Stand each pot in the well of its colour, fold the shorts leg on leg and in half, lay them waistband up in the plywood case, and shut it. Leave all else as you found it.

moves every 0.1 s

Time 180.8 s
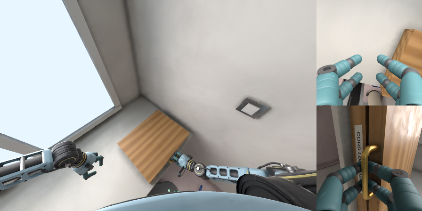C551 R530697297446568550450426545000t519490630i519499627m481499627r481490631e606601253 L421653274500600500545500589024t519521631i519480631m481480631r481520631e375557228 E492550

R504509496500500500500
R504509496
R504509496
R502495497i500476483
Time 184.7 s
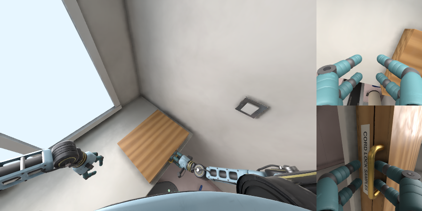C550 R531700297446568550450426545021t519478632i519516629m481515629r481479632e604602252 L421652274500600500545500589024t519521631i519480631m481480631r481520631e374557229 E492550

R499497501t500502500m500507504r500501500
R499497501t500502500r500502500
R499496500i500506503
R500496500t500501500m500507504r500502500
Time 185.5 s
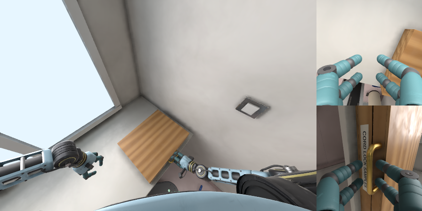C550 R532698296446568550450426545021t519481631i519519632m481518632r481481632e606601251 L421653274500600500545500589024t519521631i519480631m481480631r481520631e375557228 E492550

R506491494t500501500i500503501m500505501
R509489492i500501500
R510487490i500497499m500498499
R509489491i500497498m500496498
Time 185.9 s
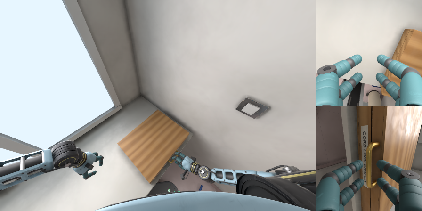C551 R535694293446568550450426545021t519482631i519520632m481521633r481482631e609598251 L421653274500600500545500589024t519521631i519480631m481480631r481520631e375557228 E492550

R506492494m500496498
Ri500498499
hold
hold
hold
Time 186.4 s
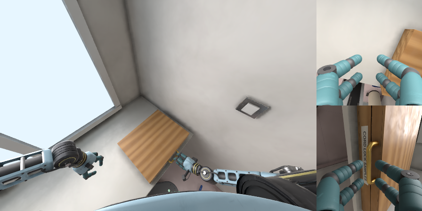C551 R536693292445568550450426545019t519482631i519518631m481518631r481482631e611596250 L421653274500600500545500589024t519521631i519480631m481480631r481520631e375557228 E492550

hold
R500500499
R499500499
hold
R499500499
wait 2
R501499498t500492500i500508500m500508500r500492501 Lt500508500i500492500m500492500r500508500
R503497497t500480500i500520500m500520500r500480501 Lt500520500i500480500m500480500r500520500
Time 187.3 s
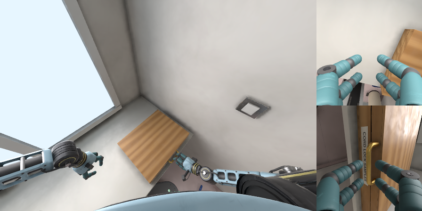C551 R535693292445567550450426545022t519480632i519519631m481520631r481481631e611596250 L421653274500600500545500589028t519522631i519478631m481478631r481522631e375557228 E492550

R505494495t500477500i500524500m500524500r500476500 Lt500521500i500479500m500479500r500521500
R507491493
R509487492t500492499
R509484491
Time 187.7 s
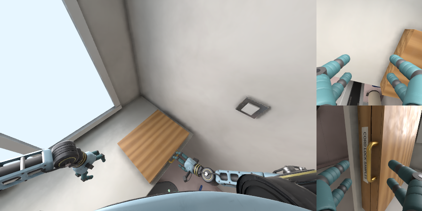C551 R537691291445568550450426545067t519458631i519541631m481542631r481458631e613594250 L421653274500600500545500589068t519543631i519459631m481458632r481541631e375557228 E492550

R509481492
R508480492
R507479494
R506478495
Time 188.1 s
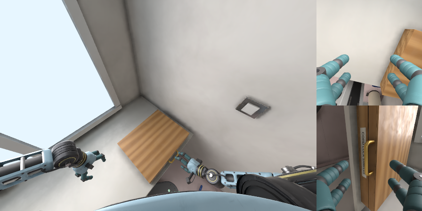C551 R540685288446568550450426545069t519457631i519543631m481543631r481457631e617589249 L421653274500600500545500589069t519543631i519458631m481457631r481542631e375557228 E492550

R505477496
R504477496
R504477497
R504477497
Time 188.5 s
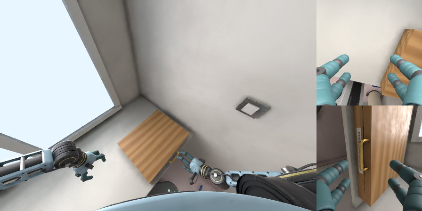C551 R541678287446568550450426545069t519457631i519543631m481543631r481457631e620583250 L421653274500600500545500589069t519543631i519458631m481457631r481542631e375557228 E492550

R503479497
R503482497
R502486498
R502489498
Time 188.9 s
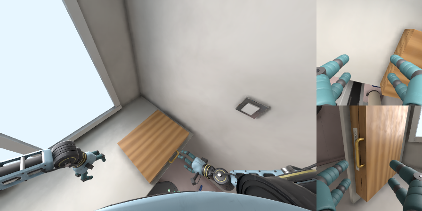C551 R542673287446568550450426545069t519457631i519543631m481543631r481457631e622578250 L421653274500600500545500589069t519543631i519458631m481457631r481542631e375557228 E492550

hold
hold
hold
hold
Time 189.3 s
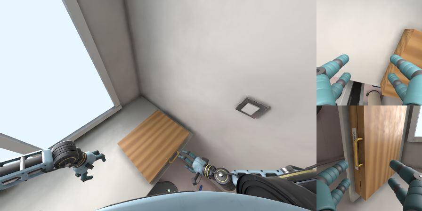C551 R542671287446568550450426545069t519457631i519543631m481543631r481457631e623577250 L421653274500600500545500589069t519543631i519458631m481457631r481542631e375557228 E492550

hold
hold
hold
L500500499
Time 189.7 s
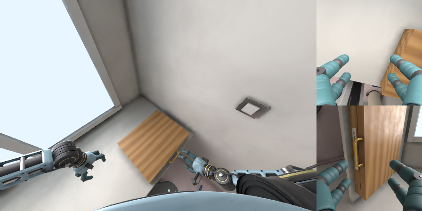C551 R542671287445567550450426545069t519457631i519543631m481543631r481457631e623577250 L421653274500600500545500589069t519543631i519458631m481457631r481542631e375557228 E492550

hold
hold
hold
hold
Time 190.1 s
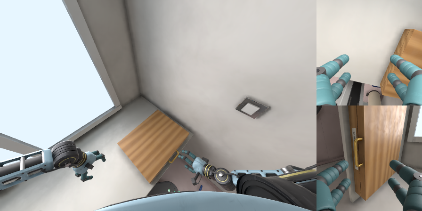C551 R542671287445567550450426545069t519457631i519543631m481543631r481457631e623577250 L421653274500600500545500589069t519543631i519458631m481457631r481542631e375557228 E492550

done
